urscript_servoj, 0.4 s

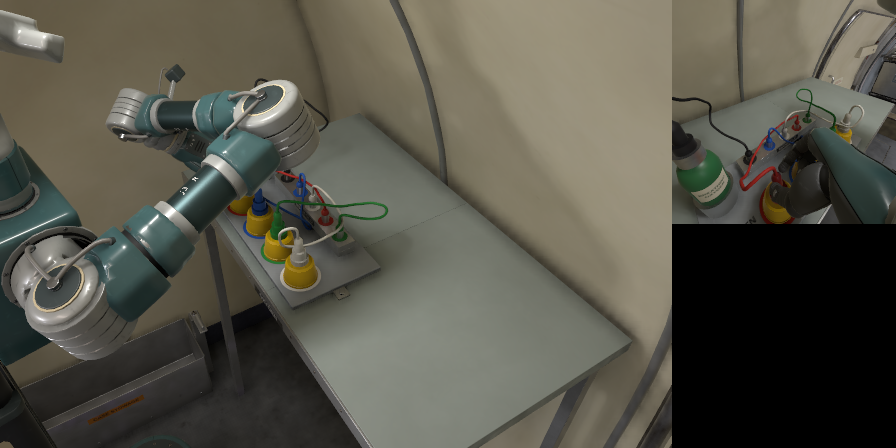R joints 108 -3 -101 111 -107 114 10, 453 107 109, 55 18 -82, 34 -94 2, 8, tips 17 31 124, 16 62 124, 7 45 64, -10 42 57, -21 38 55. Torso joints 628. Base. Camera -13 -707 794, 49 56 -67, 75 -66 0
servoj([1.8866, -0.0464, -1.7543, 1.9387, -1.8674, 1.9908, 0.1663])
rq_move(235)
set_thumb([0.017, 0.031, 0.124])
set_index([0.016, 0.062, 0.124])
set_middle([0.007, 0.045, 0.064])
set_ring([-0.010, 0.042, 0.057])
set_little([-0.021, 0.038, 0.055])
set_torso([0.628])
set_base([0.000, 0.000, 0.0000])

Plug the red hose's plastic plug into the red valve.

servoj([1.9842, -0.0282, -1.7573, 1.7983, -1.6372, 1.8784, -0.1605])
rq_move(230)
set_thumb([0.015, 0.029, 0.125])
set_index([0.015, 0.064, 0.125])
set_middle([0.006, 0.044, 0.072])
set_ring([-0.010, 0.040, 0.064])
set_little([-0.021, 0.039, 0.059])
set_torso([0.629])
